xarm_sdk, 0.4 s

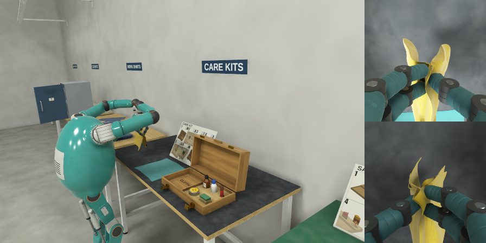R 431 9 201, 2 3 -100, -97 24 -1, 0, tips 0 -12 145, 12 7 147, -12 4 147. L 456 105 202, -1 -4 -100, 96 -27 0, 0, tips 0 12 146, 12 -5 146, -12 -4 148. Base. Camera -607 -1668 775, 64 73 -24, 74 -67 -4
right.set_servo_cartesian([430.8, 8.6, 201.1, -179.3, 2.2, -104.0])
right.set_gripper_position(3)
right.move_thumb(0.0, -12.2, 145.5)
right.move_index(11.5, 6.6, 146.5)
right.move_middle(-11.5, 4.1, 147.0)
left.set_servo_cartesian([456.0, 104.7, 202.4, 180.0, 2.5, 74.6])
left.set_gripper_position(0)
left.move_thumb(0.0, 12.4, 146.2)
left.move_index(11.5, -4.7, 146.2)
left.move_middle(-11.5, -4.1, 148.0)
base.move(0.0, 0.0, 0.0)

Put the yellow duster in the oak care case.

right.set_servo_cartesian([466.7, -67.7, 210.1, -178.9, 2.1, -90.1])
right.set_gripper_position(0)
right.move_thumb(0.0, -0.9, 140.8)
right.move_index(11.5, -1.2, 143.3)
right.move_middle(-11.5, -5.6, 143.1)
left.set_servo_cartesian([466.5, 30.4, 211.9, 179.4, 1.9, 88.9])
left.move_thumb(0.0, -0.8, 140.5)
left.move_index(11.5, 2.2, 142.8)
left.move_middle(-11.5, 7.1, 142.8)
